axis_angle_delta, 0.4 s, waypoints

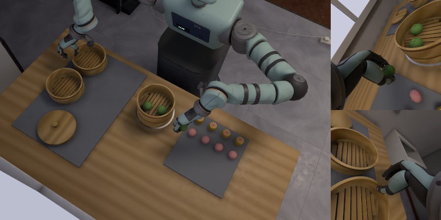R 519 -384 889, 0 0 -100, 71 -71 0, 28, tips 13 19 105, 18 60 105, 4 59 105. L 572 193 934, 1 1 -100, -86 50 0, 27, tips 13 -19 104, 18 -59 105, 3 -59 105. Base. Camera 1006 289 1916, -41 -17 -89, -50 86 7

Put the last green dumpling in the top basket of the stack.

right position: 0.0 -0.1 -0.1; rotation: 1.00 -0.09 0.03 0.1; gripper: 2.8; thumb: 0.0 0.0 0.0; index: 0.0 0.0 0.0; middle: 0.0 0.0 0.0
left position: -3.6 -7.6 4.5; rotation: -0.02 0.01 -1.00 17.2; gripper: 1.2; thumb: 0.1 -0.9 -0.2; index: 0.0 0.6 -0.1; middle: 0.0 0.3 -0.1
base: 0.0 0.0 0.0
